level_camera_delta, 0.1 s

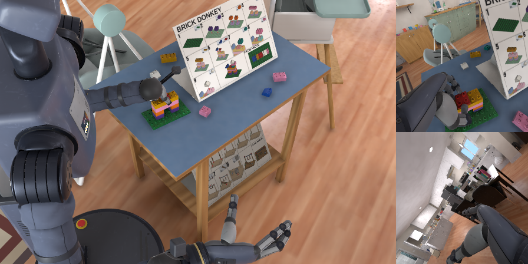R 117 783 435, 51 -7 86, 86 5 -51, 96, tips 15 -12 123, 21 106 124, 4 106 125, -13 107 122, -28 104 102. L -131 1132 1102, 34 92 20, 52 -1 -85, 17, tips 18 -23 107, 17 -65 109, 6 -45 63, -10 -43 56, -22 -42 51. Base. Camera 1936, -1 77 64, 100 1 0

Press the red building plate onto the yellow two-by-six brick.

R500500500 L498501499500500500485t499497497i501508496m500500500r500501500l500500500 B500500500
